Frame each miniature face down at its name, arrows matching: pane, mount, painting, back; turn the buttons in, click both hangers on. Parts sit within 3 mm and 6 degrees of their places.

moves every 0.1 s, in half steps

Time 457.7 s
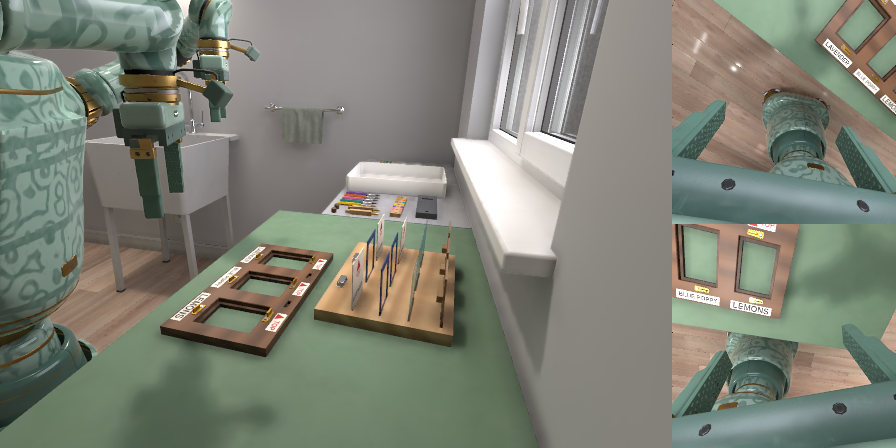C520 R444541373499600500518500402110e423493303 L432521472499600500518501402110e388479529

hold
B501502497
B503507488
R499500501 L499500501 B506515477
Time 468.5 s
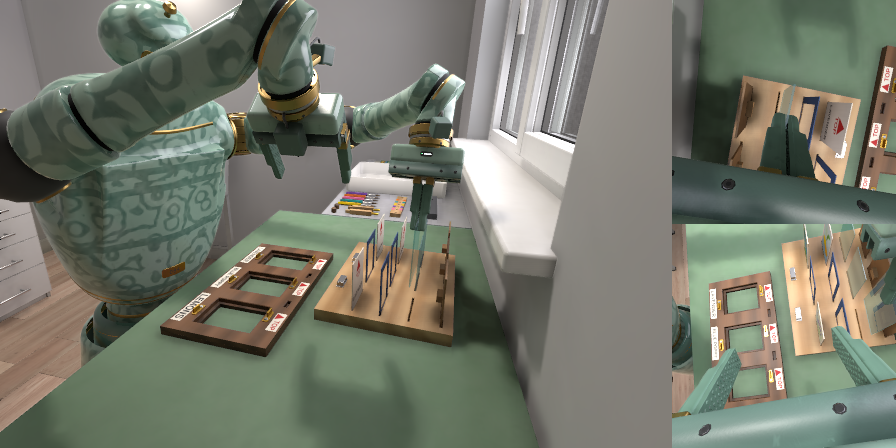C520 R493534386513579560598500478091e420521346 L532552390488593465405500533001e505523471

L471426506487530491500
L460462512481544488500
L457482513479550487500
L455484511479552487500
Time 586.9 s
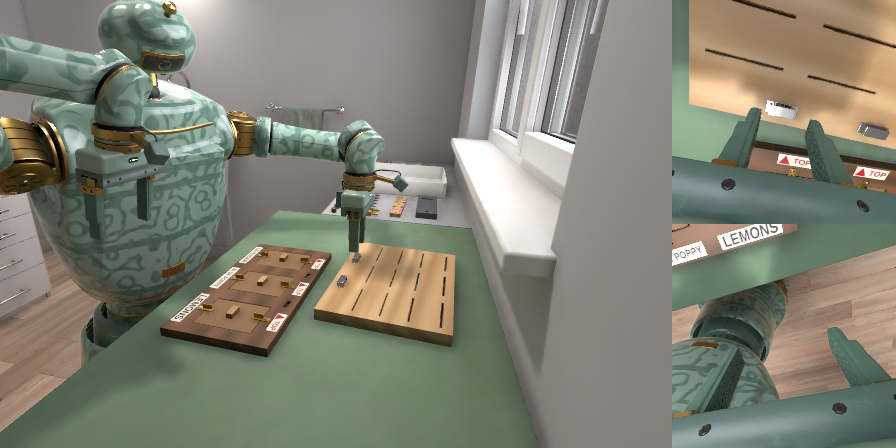C520 R416557391485599505474501403084e377494334 L511584439500600500473500404041e511542510

L502536504500504500500
L501528501
L499514501
L497504500
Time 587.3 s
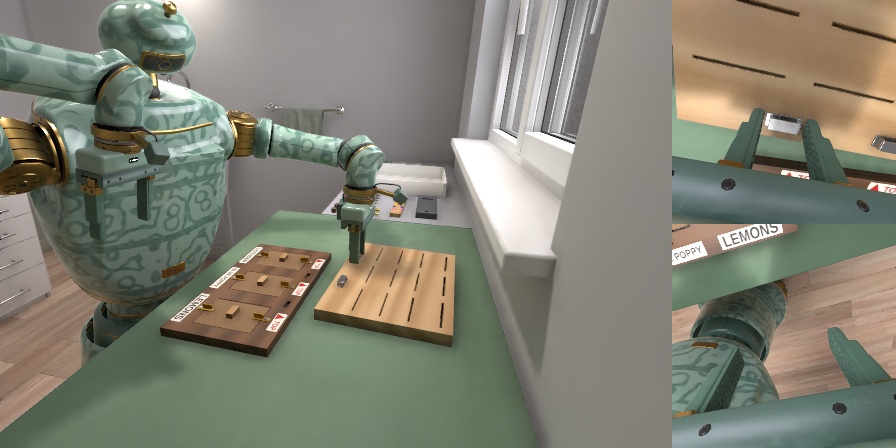C520 R416558391485599505474501403084e377494334 L512590439500600500471500404039e511546511

hold
L500500500500500500461
hold
L499498501
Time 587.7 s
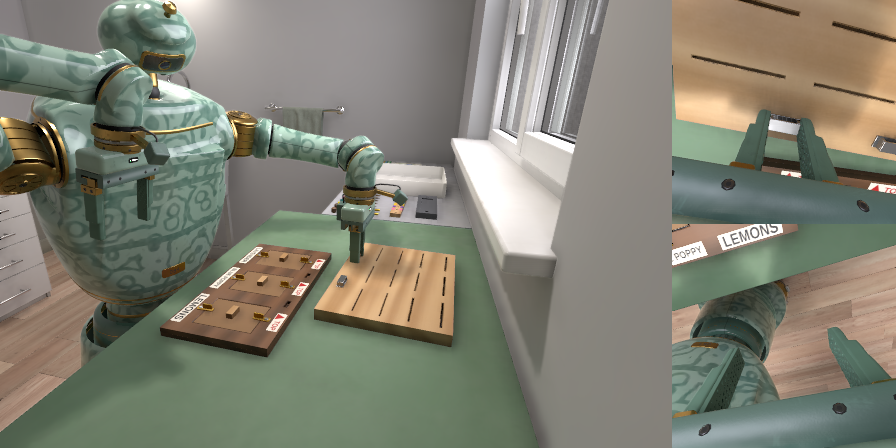C520 R416558391485599505474501403084e377494334 L512591439500600500471500404028e511546511

hold
L499496501
L500488500
L499474499
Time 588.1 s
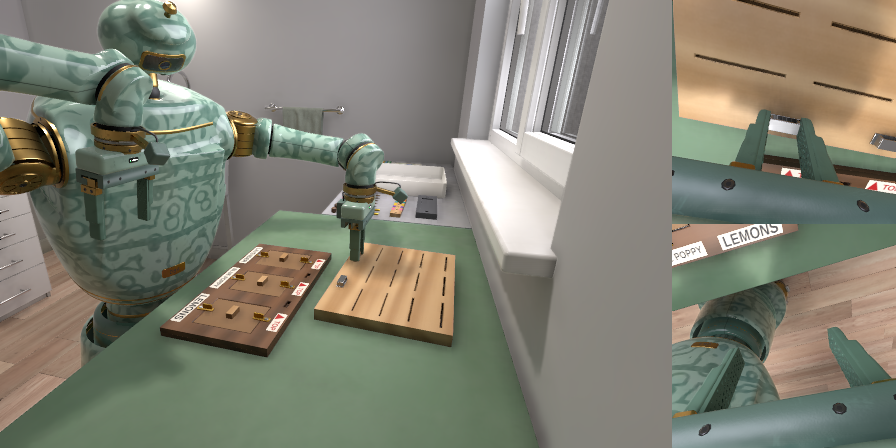C520 R416558391485599505474501403084e377494334 L512589439500600500471500404028e511545511

L493456496
L482448490
L448466465500498500500
L413492442500496500500e503492430
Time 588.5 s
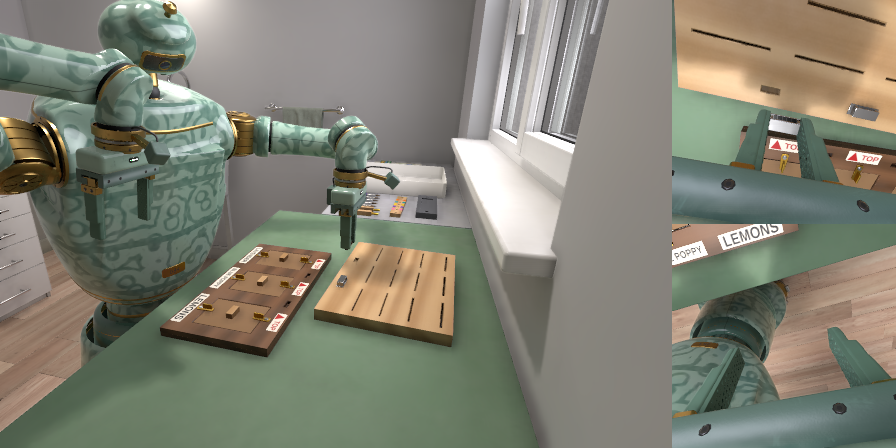C520 R416557392485599505474501403084e377494334 L504581434500600500472500404028e512538507

L401506431500496500500
L408510438499496501500
L435516456
L465522477
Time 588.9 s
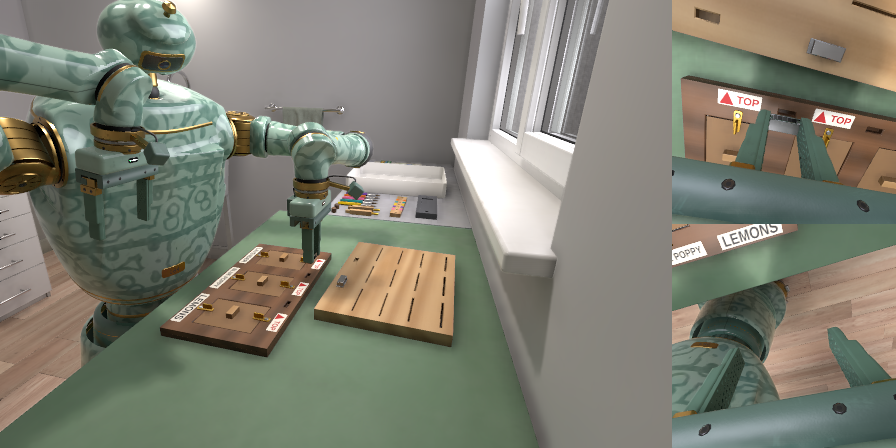C520 R416558391485599505474501403084e377494334 L487584422500600500474500403028e511538491

L485516492
hold
hold
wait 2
L499504501501498499500
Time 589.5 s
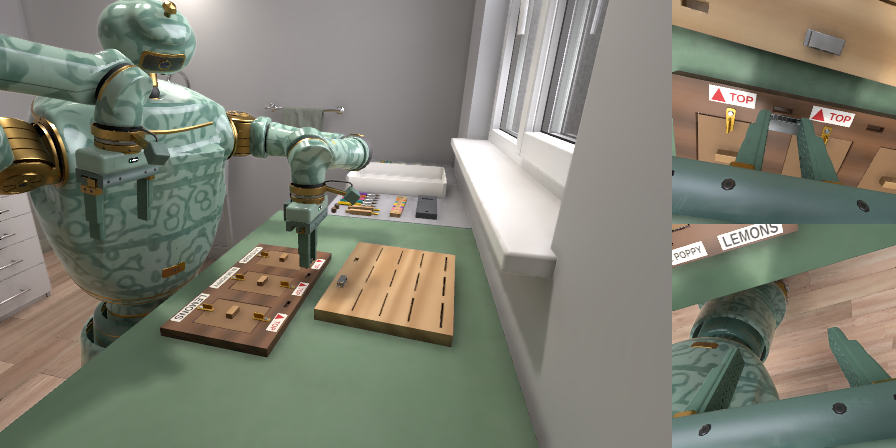C520 R416558391485599505474501403084e377494334 L486585422500600500474500403028e511540490

L499508501
L499510501500498500500
L499512501
L499510501
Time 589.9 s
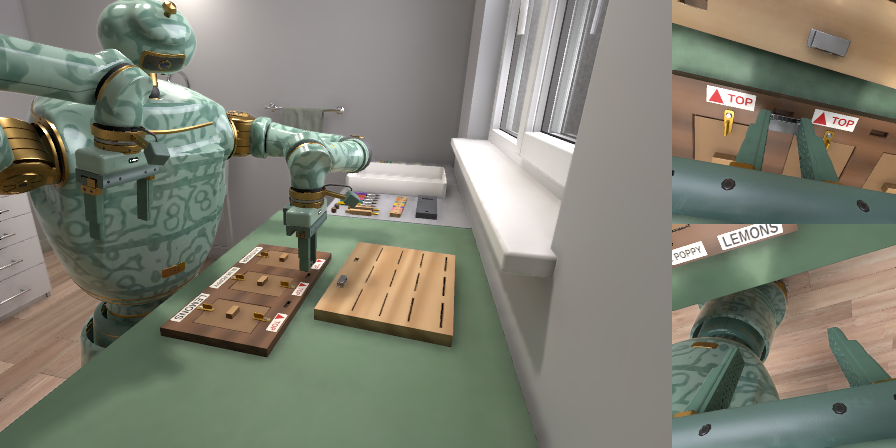C520 R416558391485599505474501403084e377494334 L486588422500600500476500403028e511541490

L499510501
L499510501e497514500
L501508501e497514500
L500506500
